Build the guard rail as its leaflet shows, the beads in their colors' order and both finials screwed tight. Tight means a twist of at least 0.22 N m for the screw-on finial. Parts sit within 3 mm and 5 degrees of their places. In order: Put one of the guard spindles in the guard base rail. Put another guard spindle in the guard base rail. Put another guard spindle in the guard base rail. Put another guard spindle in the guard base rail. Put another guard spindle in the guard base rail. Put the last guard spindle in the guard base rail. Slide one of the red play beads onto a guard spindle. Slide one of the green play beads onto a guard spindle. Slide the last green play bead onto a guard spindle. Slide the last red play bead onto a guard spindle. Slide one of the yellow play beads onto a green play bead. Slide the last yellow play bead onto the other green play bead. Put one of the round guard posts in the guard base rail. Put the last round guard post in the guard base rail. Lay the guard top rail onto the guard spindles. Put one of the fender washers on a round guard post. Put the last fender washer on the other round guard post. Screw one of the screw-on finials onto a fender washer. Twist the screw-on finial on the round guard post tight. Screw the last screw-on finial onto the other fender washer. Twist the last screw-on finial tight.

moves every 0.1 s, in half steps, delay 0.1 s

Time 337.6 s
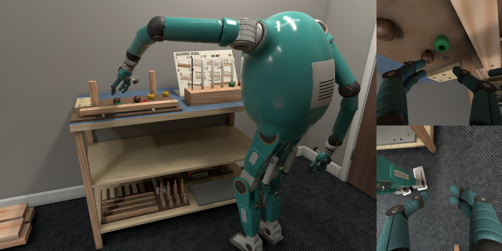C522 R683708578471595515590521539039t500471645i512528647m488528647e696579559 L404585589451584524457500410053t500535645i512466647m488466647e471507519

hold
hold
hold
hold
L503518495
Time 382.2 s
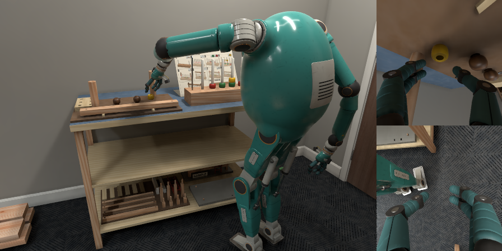C522 R683708578471595515590521539039t500471645i512528647m488528647e696579559 L443594630454584529447500415052t500535646i512466647m488466647e476527541

L501540498
L500542500
L500534500
L500520500
hold
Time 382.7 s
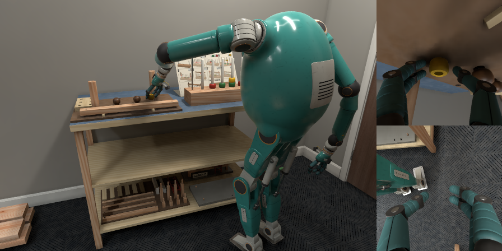C522 R683708578471595515590521539039t500471645i512528647m488528647e696579559 L443602630453583529447500415052t500535646i512467647m488466647e477532542

L500504500
Lt500496500i500505500m500504500
Lt500495500m500505500
Lt500495500i500505500
Lt500495500i500506500m500505500
Lt500495500m500505500
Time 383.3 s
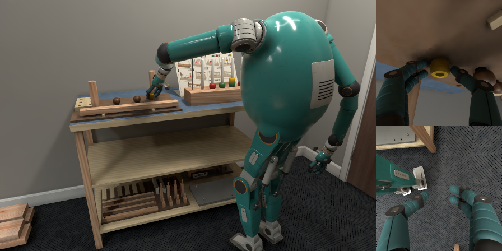C522 R683708578471595515590521539039t500471645i512528647m488528647e696579559 L443602630454583530446501416042t500529646i512470647m488472647e477532542

Lt500495500i500506500m500505500
Lt500495500i500506500m500505500
Lt500495500m500505500
Lt500500499i500506500m500501500
Lt500501500i500506500
Li500506500
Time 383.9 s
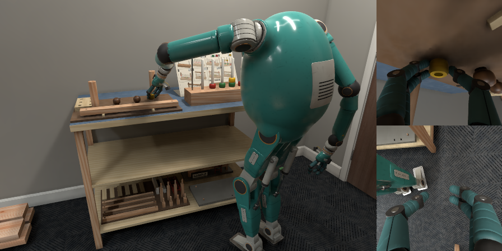C522 R683708578471595515590521539039t500471645i512528647m488528647e696579559 L443602630454583530446501416035t500526646i512475647m488475647e477532542

Li500506500
Li500507500
Lt500498499i500502499m500502499
Lt500494498i500504498m500504499
Lt500490497i500506497m500507498
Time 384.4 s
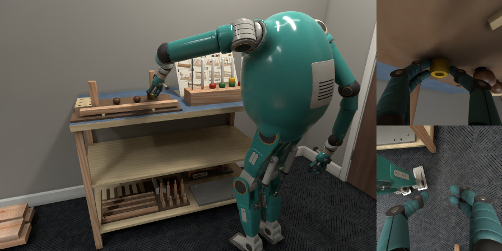C522 R683708578471595515590521539039t500471645i512528647m488528647e696579559 L443602630454583530446501416034t500527645i512476647m488476646e477532542

Li500508498
Lm500507498
hold
hold
L499490498
L499474498
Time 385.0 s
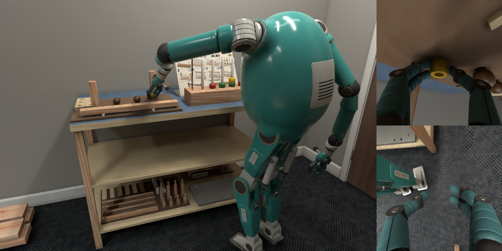C522 R683708578471595515590521539039t500471645i512528647m488528647e696579559 L443602630454584529447500415032t500525645i512477647m488476646e477532541

L500448500500506500500t500493499i500506499m500506499
L504428501500512500500t500494499i500505499m500505499
L510404499500516500500
L523386500500520500500e485436475
L539382500499524498500e489432474
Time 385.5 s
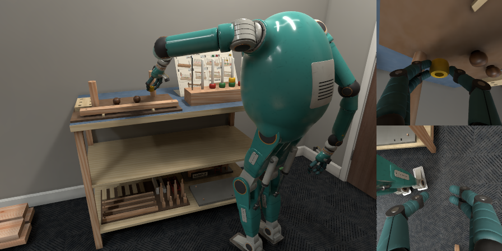C522 R683708578471595515590521539039t500471645i512528647m488528647e696579559 L445583630456583534439500421032t500526646i512478647m488476646e473520536

L558388500498524499500t500492498
L575396501500524500500i500506498m500506498
L589410502500524500500t500491497m500507498
L600422503499522498500i500507498
L609432505498522499500i500506498
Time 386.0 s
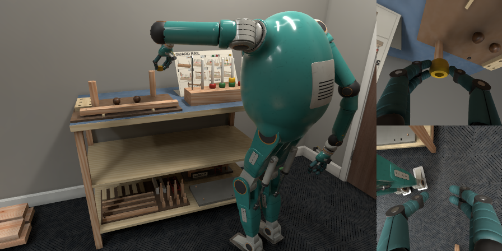C522 R683708578471595515590521539039t500471645i512528647m488528647e696579559 L464555630465583543423500437031t500525645i512478647m488476646e472507532

L617444505498522501500
L623456503500520500500
L625466503499516498500e510476539
L627472502499514498500t500493498i500505499m500505499e515476550
L627476504500514500500t500492498i500506499m500506499e519480559
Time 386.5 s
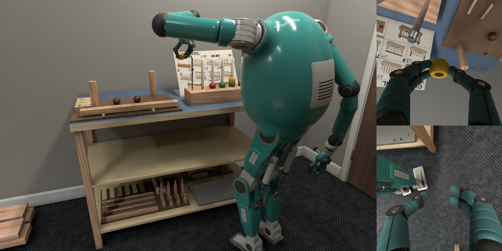C522 R683708578471595515590521539039t500471645i512528647m488528647e696579559 L497542631473584548413500451031t500525645i512478646m488476646e475501541

L627476504500514500500t500494499i500504499m500504499
L627480504498512499500m500505499
L627480504499514498500
L625482503500518500500
L616488501500520500500
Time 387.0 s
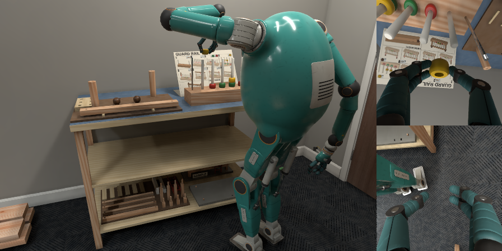C522 R683708578471595515590521539039t500471645i512528647m488528647e696579559 L531537632480584551407500463032t500526646i512478647m488476646e485496560

L596496502499522498500
L566506501499522498500
L533512502500516500500
L510516499500508500500
L500512500
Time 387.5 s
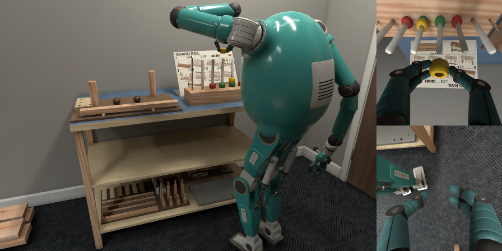C522 R683708578471595515590521539039t500471645i512528647m488528647e696579559 L550537632488584553402500479032t500526646i512478647m488476646e490496568

L498508501
hold
hold
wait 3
L500512500496500499500
L500526500493500498500
